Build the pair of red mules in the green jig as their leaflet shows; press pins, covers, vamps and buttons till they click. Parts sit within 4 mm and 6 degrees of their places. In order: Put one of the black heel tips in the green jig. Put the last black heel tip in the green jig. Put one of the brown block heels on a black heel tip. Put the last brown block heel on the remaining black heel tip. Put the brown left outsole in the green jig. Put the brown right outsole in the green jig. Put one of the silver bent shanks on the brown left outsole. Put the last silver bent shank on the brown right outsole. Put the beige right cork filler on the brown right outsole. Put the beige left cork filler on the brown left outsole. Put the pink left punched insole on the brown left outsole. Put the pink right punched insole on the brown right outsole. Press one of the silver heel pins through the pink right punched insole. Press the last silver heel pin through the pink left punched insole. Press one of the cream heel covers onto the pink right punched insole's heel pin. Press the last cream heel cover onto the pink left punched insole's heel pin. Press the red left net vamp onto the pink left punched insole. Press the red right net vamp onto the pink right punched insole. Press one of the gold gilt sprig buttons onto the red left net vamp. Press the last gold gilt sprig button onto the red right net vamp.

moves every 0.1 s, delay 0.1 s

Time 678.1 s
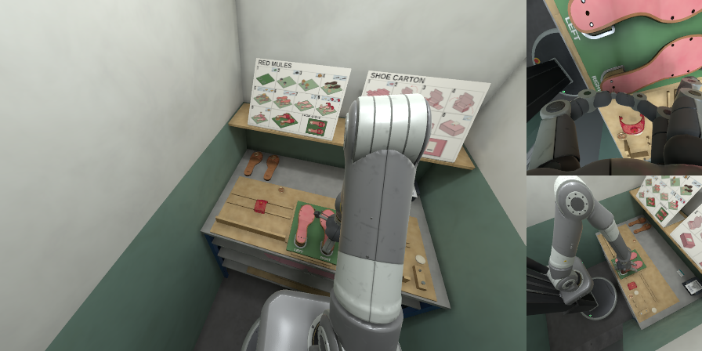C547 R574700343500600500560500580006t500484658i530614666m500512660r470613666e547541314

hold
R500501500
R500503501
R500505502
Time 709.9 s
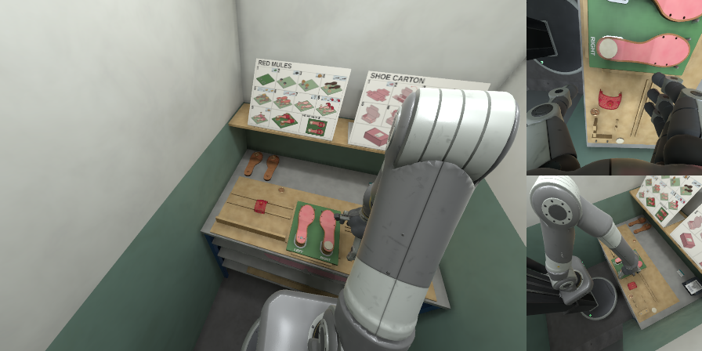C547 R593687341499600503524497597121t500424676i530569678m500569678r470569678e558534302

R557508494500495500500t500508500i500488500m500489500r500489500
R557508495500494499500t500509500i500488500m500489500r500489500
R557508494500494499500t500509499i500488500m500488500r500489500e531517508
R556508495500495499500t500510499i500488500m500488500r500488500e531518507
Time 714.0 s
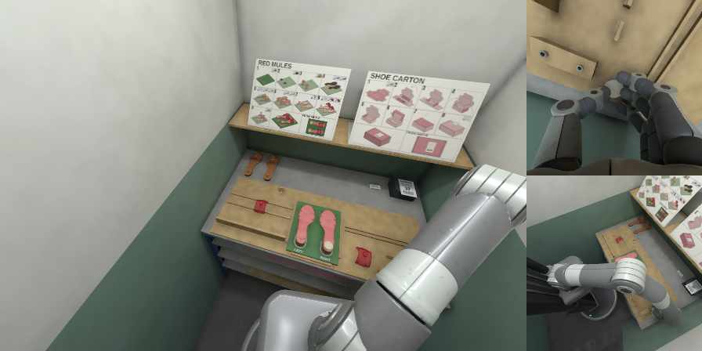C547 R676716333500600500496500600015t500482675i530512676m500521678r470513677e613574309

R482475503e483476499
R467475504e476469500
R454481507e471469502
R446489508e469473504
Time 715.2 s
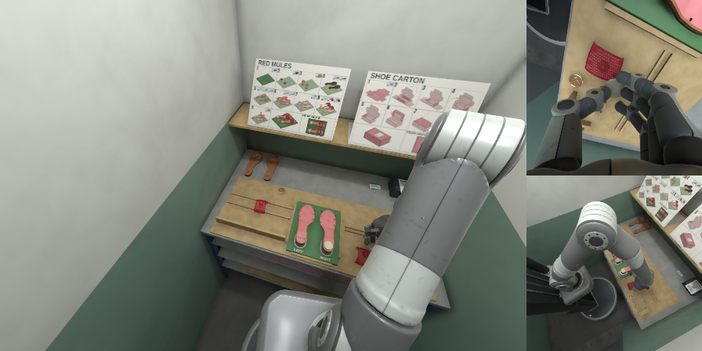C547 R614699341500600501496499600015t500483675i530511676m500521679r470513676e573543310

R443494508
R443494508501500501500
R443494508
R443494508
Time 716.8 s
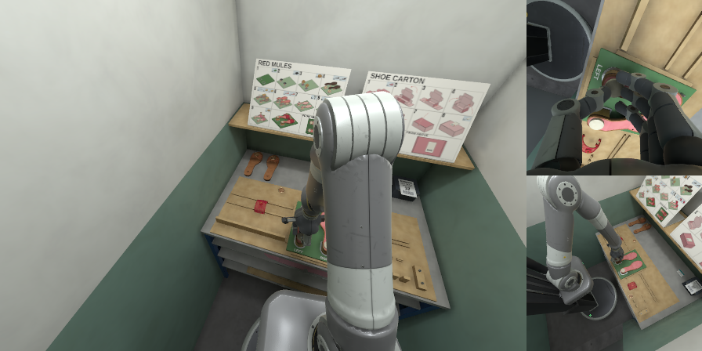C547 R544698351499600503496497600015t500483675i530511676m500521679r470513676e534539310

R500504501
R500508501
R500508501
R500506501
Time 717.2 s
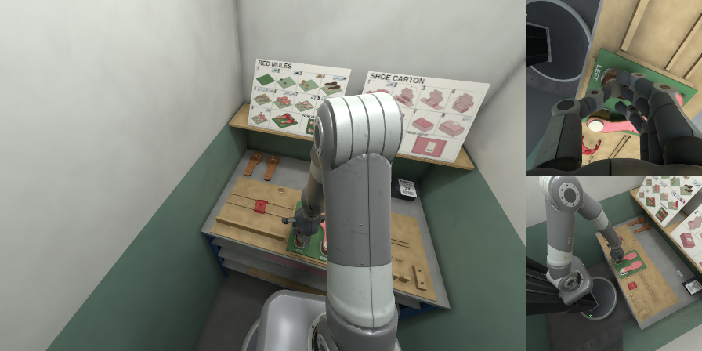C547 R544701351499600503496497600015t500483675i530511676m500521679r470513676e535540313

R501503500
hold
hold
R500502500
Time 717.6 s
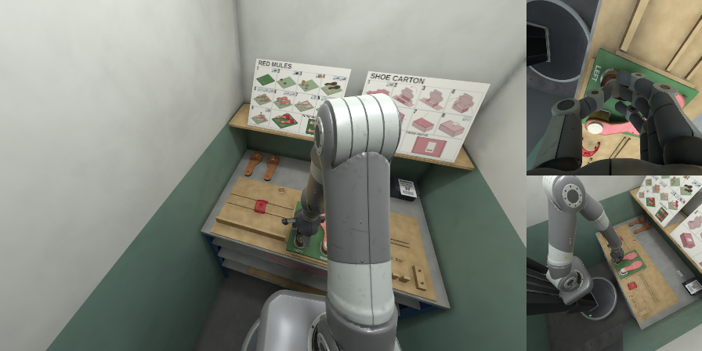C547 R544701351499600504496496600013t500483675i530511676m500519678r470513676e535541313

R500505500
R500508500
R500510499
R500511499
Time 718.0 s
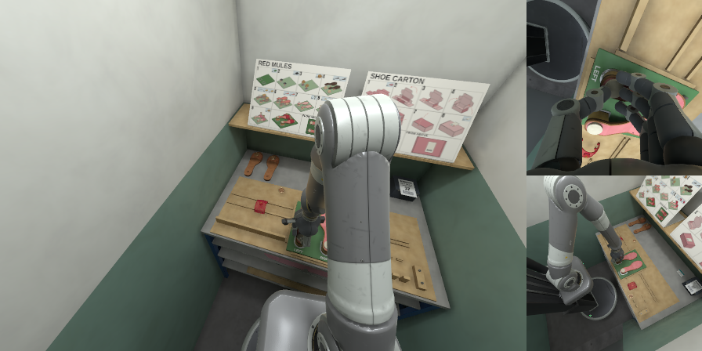C547 R544702352499600504496496600013t500482675i530511676m500519676r470513676e536541314

R500512499
R500512498
hold
R500512499
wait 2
R500499500t500506498i500501500m500497501r500501500
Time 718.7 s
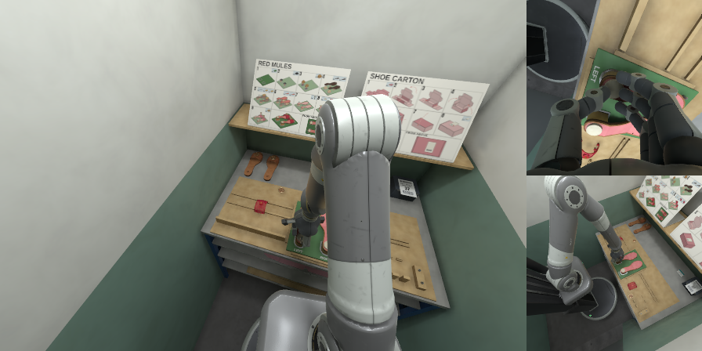C547 R544702352499600505496495600013t500482675i530511676m500518675r470513676e536541315

R500497499t500500499i500506501m500501502r500506501
Rt500492501i500512501m500506501r500510501
Rt500488502i500512501m500508501r500510501
Ri500508501m500508502r500507501
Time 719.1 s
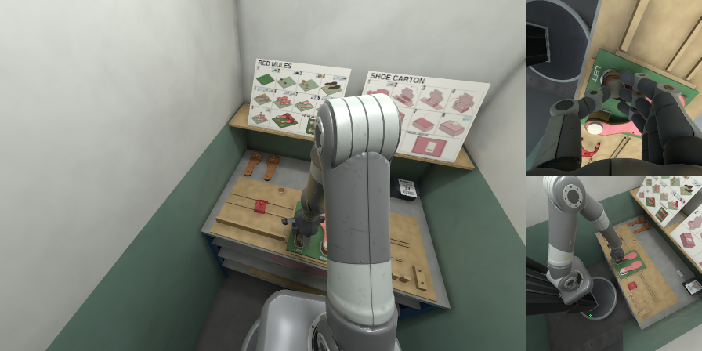C547 R544701351499600504496496600020t500478675i530521677m500521677r470521678e535541313

R500500500m500504501
hold
hold
R500491500t500495500i500505500m500504500r500505500
R498481502500498500500t500493500i500507500m500506500r500506500
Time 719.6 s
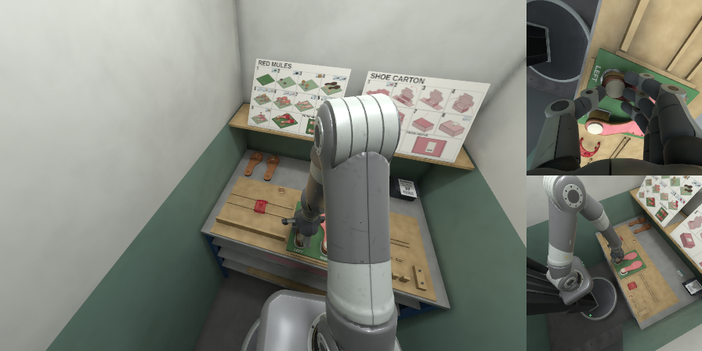C547 R544701351499600503496497600029t500473675i530525678m500525678r470525678e535540312

R488477512498491499500
R477478525497483499500i500503500r500503500
R467487537496475498500
R462496542495470497500
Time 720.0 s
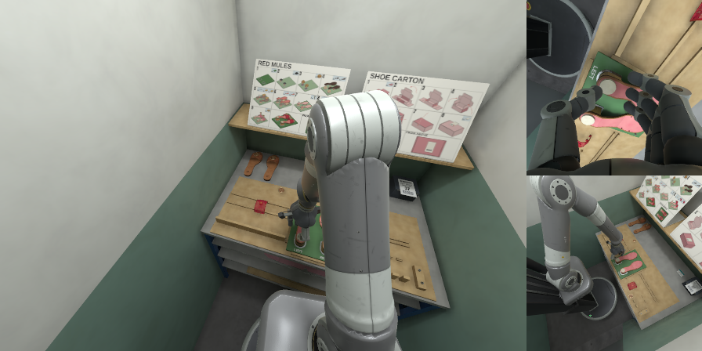C547 R538691359499600501477499597041t500467676i530531678m500531678r470531678e528539309

R459499544495469497500
R459499544496469497500
R459499543497469497500
R459500542498469496500
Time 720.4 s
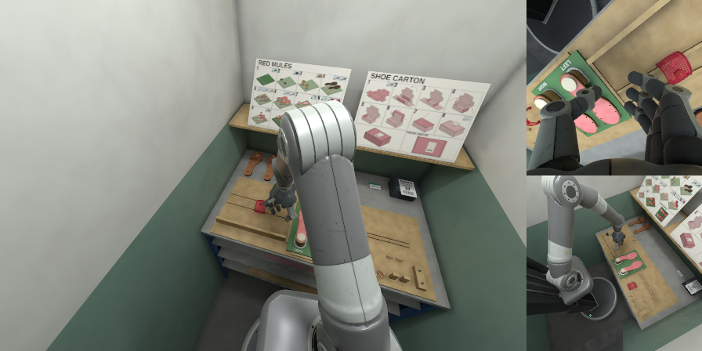C547 R519691378506600494435508575041t500466676i530531678m500531678r470531678e519549318

R460500542499470496500e477527517
R463501539499472496500
R470506531500477497500
R478511523500483498500
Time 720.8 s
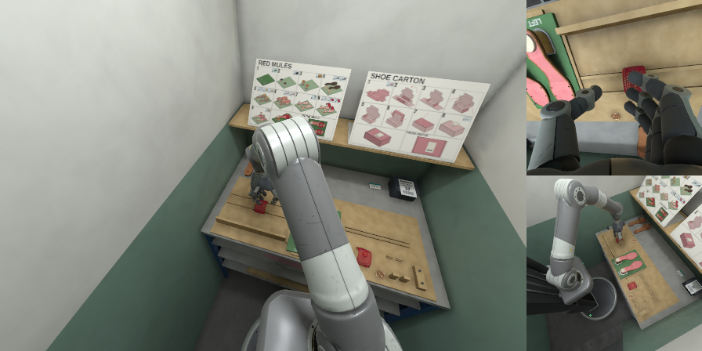C547 R503691396515599495409516539042t500466676i530531678m500531678r470531678e510561326

R487513513501490499500
R495513506501496500500
R499508501
hold
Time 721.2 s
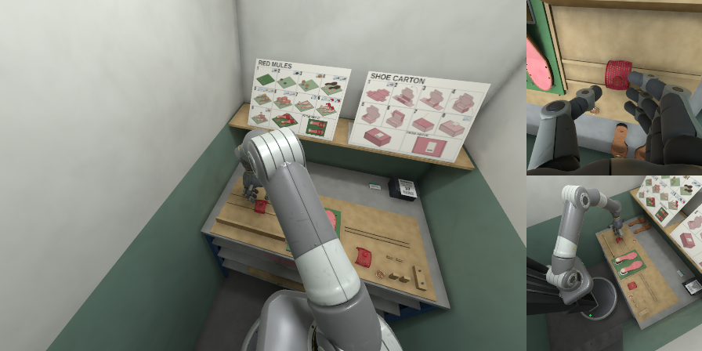C547 R498696401517598497405517527041t500466676i530531678m500531678r470531678e508567329

hold
R500506500
R500513500
R500518500
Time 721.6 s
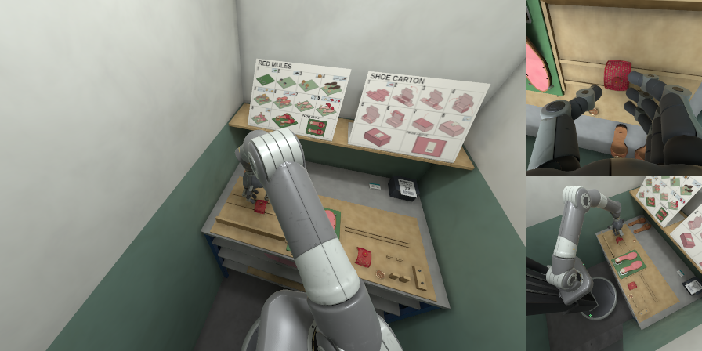C547 R498698401517599498405517527041t500466676i530531678m500531678r470531678e508568330

R499520500
R499516500
R500511500
R500505500
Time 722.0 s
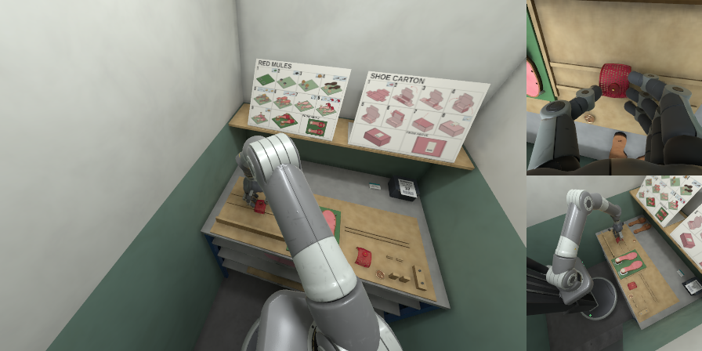C547 R497706401517599498405517527042t500466676i530531678m500531678r470531678e507573332

hold
hold
Rt500508500i500492500m500491500r500491500
Rt500511500i500489500m500489500r500489500
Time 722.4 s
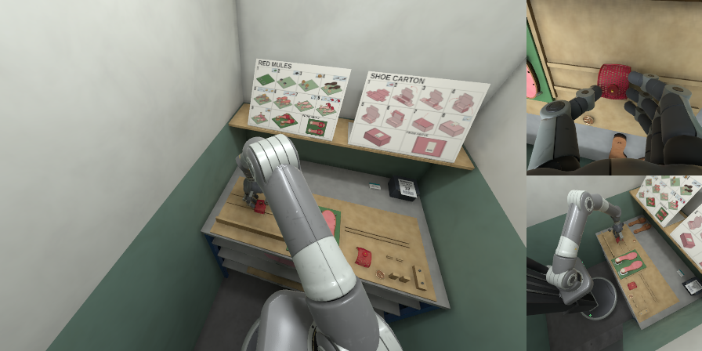C547 R497707401517599498405517527041t500466675i530531678m500531678r470531678e507573332

Rt500501500i500499500m500499500r500499500
Rt500505499i500498499m500496499r500498499
Rt500507498i500498499m500495498r500497499
R501501500t500509498i500496499m500494498r500495499
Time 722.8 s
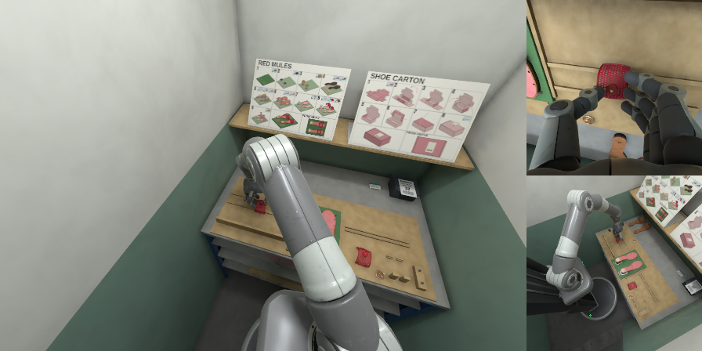C547 R497706401517599498405517527031t500472676i530525678m500526679r470524678e507573332

hold
hold
hold
R500492500i500499500
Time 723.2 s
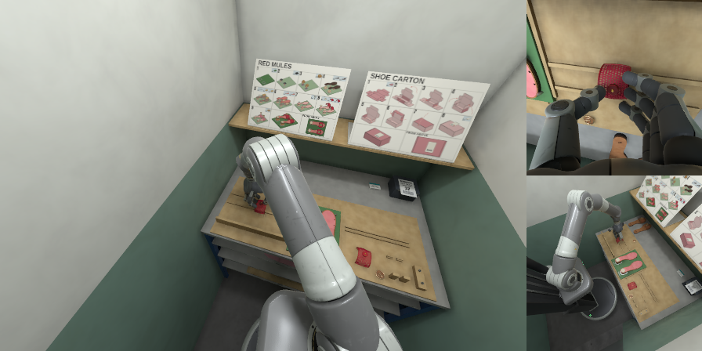C547 R498706401517599498405517527031t500473676i530522677m500527679r470520677e507573332

R503483500500502500500
R514476497500511500500
R526475494500520500500
R536483493499527500500
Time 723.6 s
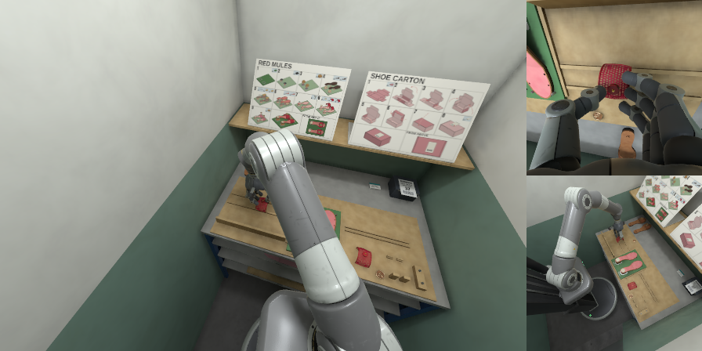C547 R503697399516599495411517542031t500474675i530521677m500528679r470520677e510566329

R542493492499532500500
R544498491499534500500e513494501
R543497491500534500500
R543496491500533500500
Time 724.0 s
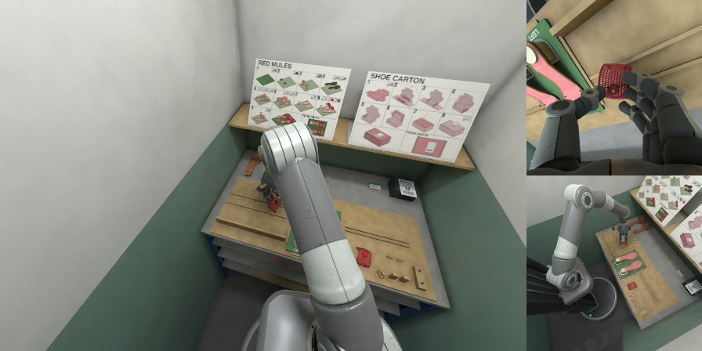C547 R522695395511599488443517580031t500474675i530521677m500528679r470520677e516562329

R544497490499533499500
R544498490499533499500
R543498491499533500500
R542497491500532500500
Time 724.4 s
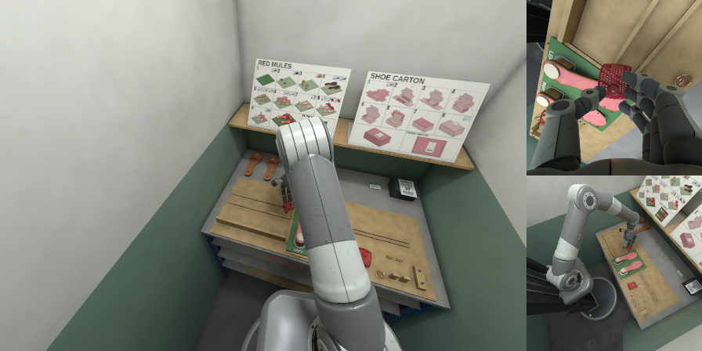C547 R539694392505598483484518597031t500474675i530521677m500528679r470520677e522561330

R540498491500530500500
R533504493500525500500
R525510494499519500500
R514513497499511500500
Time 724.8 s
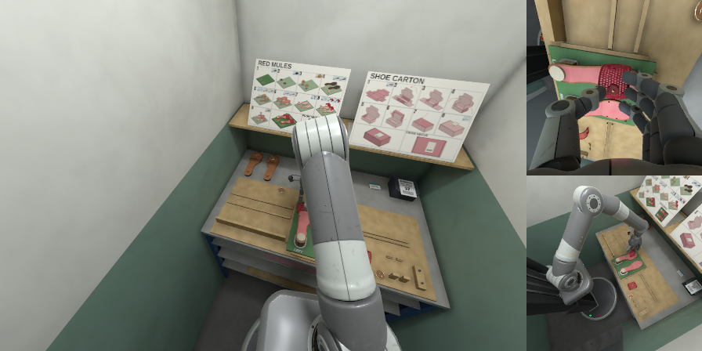C547 R556696388497598482529518594031t500474675i530521677m500528679r470520677e531561332

R506512499500504500500
R501507499e497505503
R500502500
R500500500
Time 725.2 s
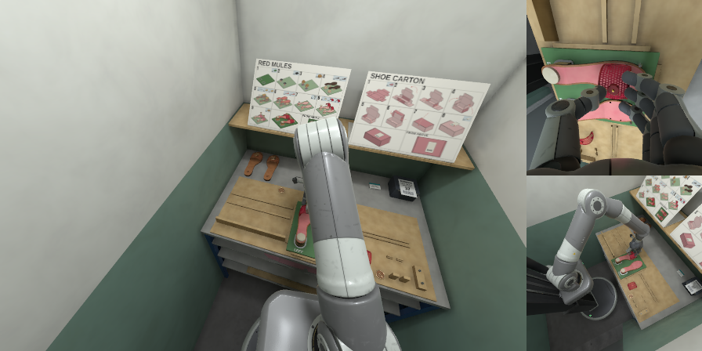C547 R558699387496598482532519593031t500474675i530521677m500528679r470520677e532563334

hold
R500501500
R499504501
R499508501500500499500
R500509501
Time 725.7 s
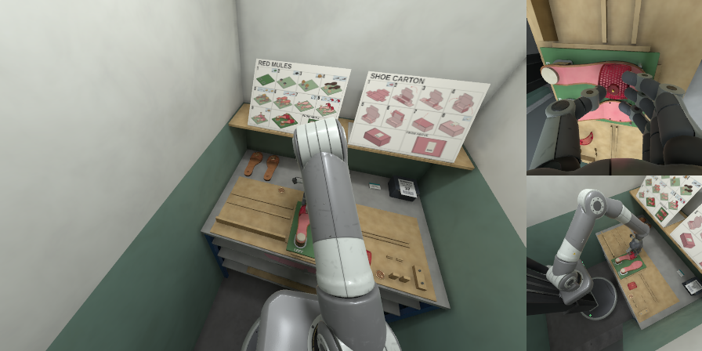C547 R558700388496598482532518593031t500474675i530521677m500528679r470520677e531565335

R500508500
hold
hold
hold
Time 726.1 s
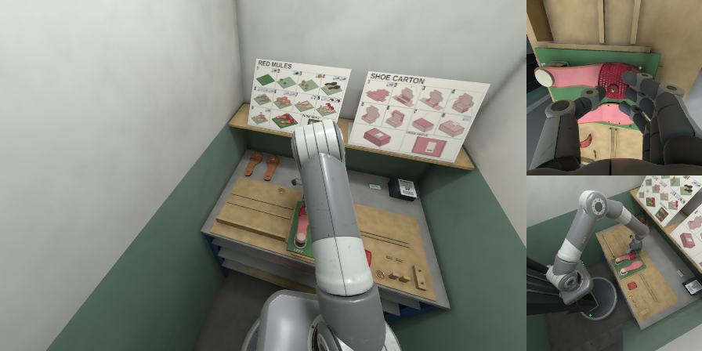C547 R558702388497598482532518593031t500474676i530521677m500528679r470520677e531566336

R499504500
R499506500
R500509500
R500512499
R499514499
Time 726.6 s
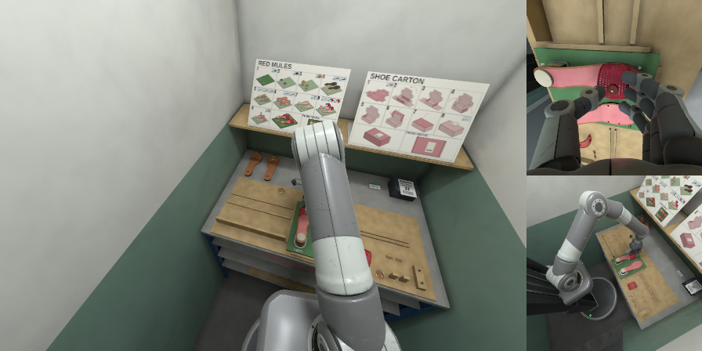C547 R558703389497598482532518593031t500472675i530521677m500527678r470520677e531566337

R499515499
hold
R499515498
hold
hold
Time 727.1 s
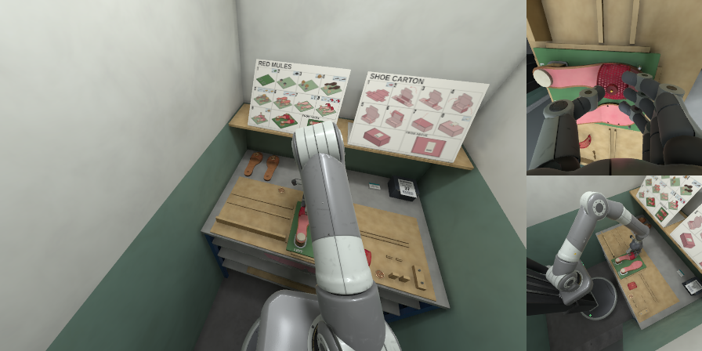C547 R558703389496598482532519593031t500472675i530521677m500526677r470520677e532567337

R499501500t500507499i500501500m500495500r500501500
R499501498t500502499i500506500m500499500r500506500
R499502498t500495500i500510501m500504500r500511501
Rt500492500i500511501m500506500r500511501
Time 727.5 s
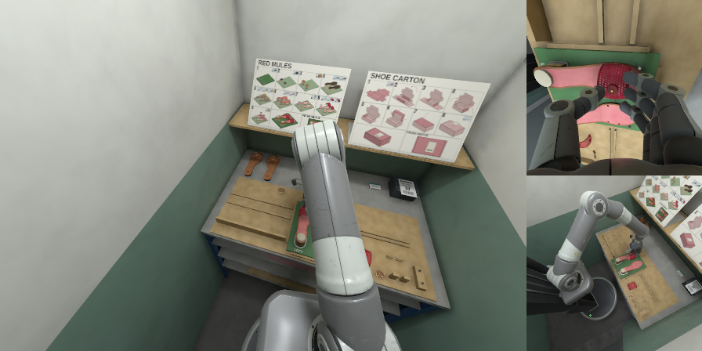C547 R558703388497598482532518593032t500472675i530526677m500527678r470526677e531566336

Rt500491501i500507501m500507500
Rt500492501m500504500
Rt500493501m500501500
Rt500493501
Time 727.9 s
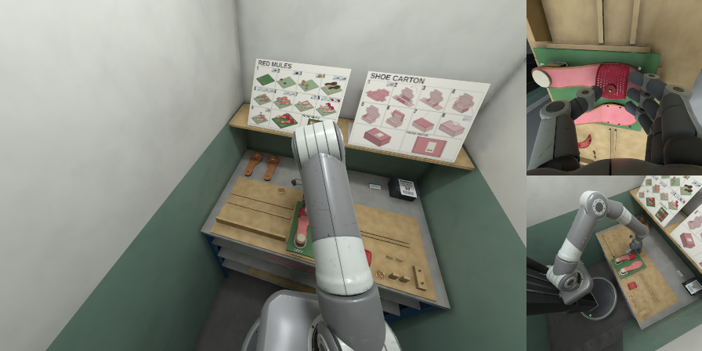C547 R558703388497598482532518593044t500466675i530532678m500533678r470532678e531566336

R499499499
R500491499t500496501
R503483497500502500500t500502501i500499500m500498500r500499500
R513477489500510500500t500506499i500497499r500497499
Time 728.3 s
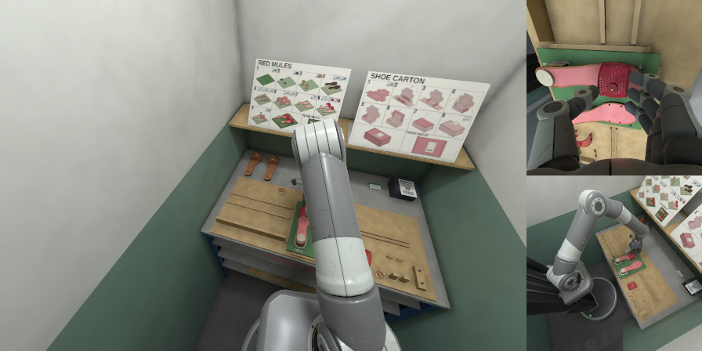C547 R558699387497598482533518593048t500461676i530532678m500533678r470532678e532563334

R525477478500519500500t500503500i500499500r500499500
R534485468501527501500t500506498i500496499m500497499r500497499
R540495462501532501500t500513497i500493499m500493499r500493499
R542499461500534501500t500503500i500499500m500499500r500499500
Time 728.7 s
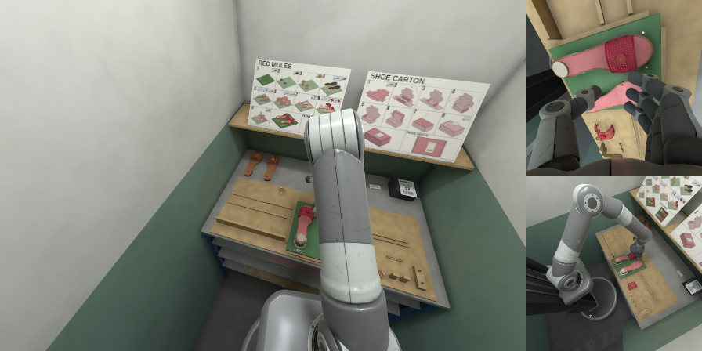C547 R572693374490598486566517573036t500469675i530528677m500529677r470528677e538554328

R542499461500534500500t500498501i500503501m500502501r500503501e518491493
R542499461500533500500r500504501
R541499461500533500500
R541499460500534500500
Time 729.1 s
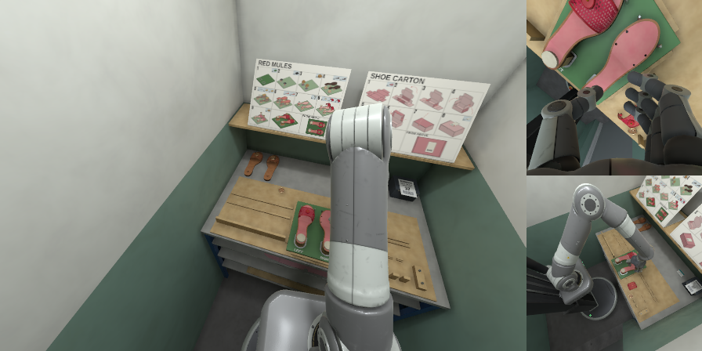C547 R590692357483598494594518531039t500468675i530530678m500530678r470530678e548550325

R541498460500533500500
R539498462500532500500
R537500465500530499500
R531506471500525499500
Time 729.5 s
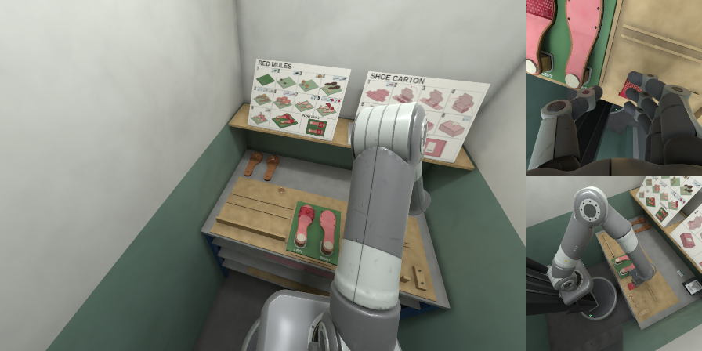C547 R608692341483598503597518482040t500468676i530531678m500530678r470531678e558548322

R523511477500519499500
R513514487500511499500e511510508
R505513495500504500500e506510508
hold
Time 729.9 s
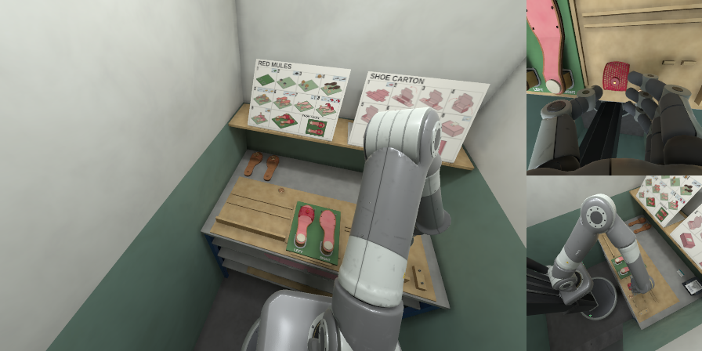C547 R614697334483598507591518464040t500468676i530531678m500531678r470531678e564552324

R500502500
hold
hold
R498507501
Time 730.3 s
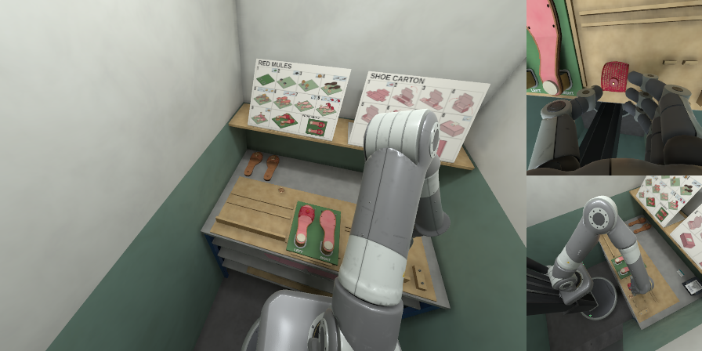C547 R615698334484598507592518464040t500468676i530531678m500531678r470531678e564553324

R496513500
R496516500
R498516500
R499514500
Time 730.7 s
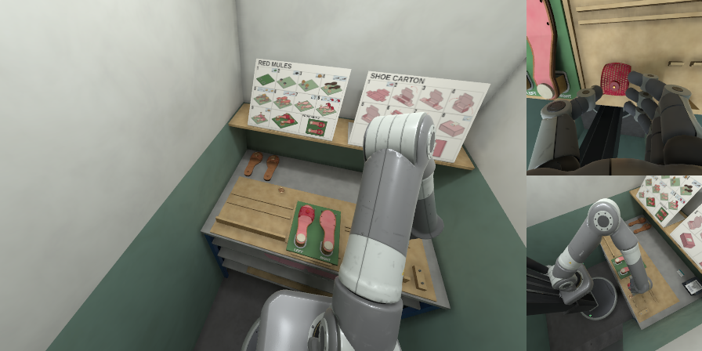C547 R613704334484598506592518464040t500468676i530531678m500531678r470531678e566556327

R500510500
R500505500500501499500
hold
R500501500500500500500
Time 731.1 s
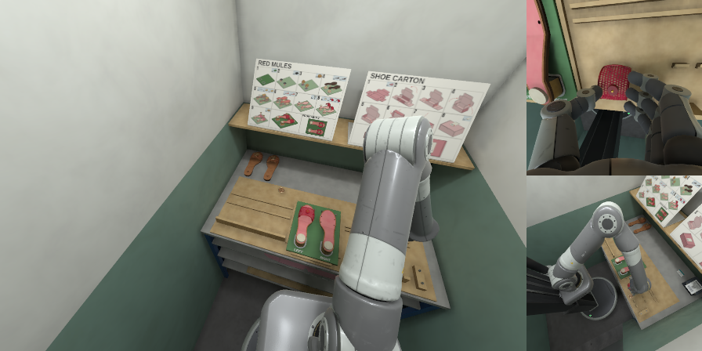C547 R613707334484599507591517463040t500467676i530531678m500531678r470531678e567558328

R500501500t500503500i500496500m500496500r500496500
Rt500511500i500489500m500490500r500489500
Rt500503500i500498500m500498500r500499500
Rt500507498i500497499m500495499r500498499
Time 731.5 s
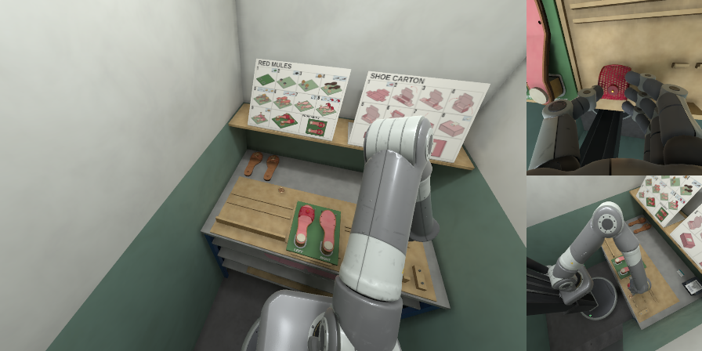C547 R613707334484598507591517463034t500471676i530525678m500528679r470524678e567558328

Rt500507498i500498499m500495498r500498499
hold
Rt500507498i500497499m500494498r500497499
hold
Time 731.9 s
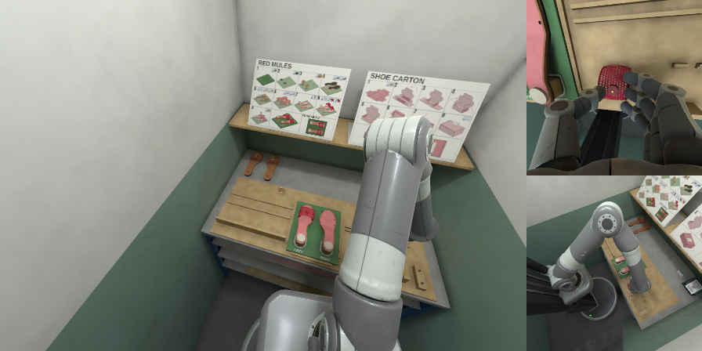C547 R613707334484598507591517463031t500473675i530522677m500528678r470522677e567558328

hold
R499492500
R498483502500497500500
R493476510500489500500t500504499i500501501m500494499r500501501
R487476520500479500500t500501500i500502501m500495499r500502501
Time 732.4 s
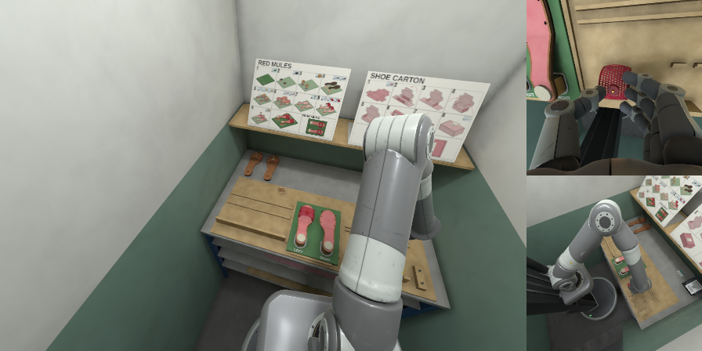C547 R613703334484598507592517465031t500474675i530522677m500528678r470522677e565555326

R482484529500472500500t500502500
R479493532499468500500t500503499
R478497532499467500500t500505499i500499500m500495499r500499500
R478497533500466500500m500494499
